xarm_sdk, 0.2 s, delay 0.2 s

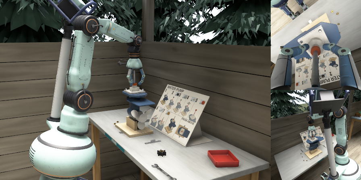R 342 95 1027, 0 0 -100, 89 46 0, 45, tips 0 -30 147, 26 15 147, -27 15 147. Base. Camera -430 -1376 1313, 46 87 -20, 88 -47 0
arm.set_servo_cartesian([342.2, 94.9, 1026.9, -179.8, 0.1, 117.4])
arm.set_gripper_position(268)
arm.move_thumb(0.0, -29.8, 146.7)
arm.move_index(26.3, 15.5, 146.5)
arm.move_middle(-26.6, 15.5, 146.6)
base.move(0.0, 0.0, 0.0)

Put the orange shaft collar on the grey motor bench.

arm.set_servo_cartesian([342.3, 94.9, 1027.1, -179.8, 0.1, 117.4])
arm.set_gripper_position(173)
arm.move_thumb(0.0, -20.7, 146.7)
arm.move_index(19.3, 11.3, 146.5)
arm.move_middle(-19.7, 11.4, 146.6)
base.move(0.1, 0.0, 0.0)
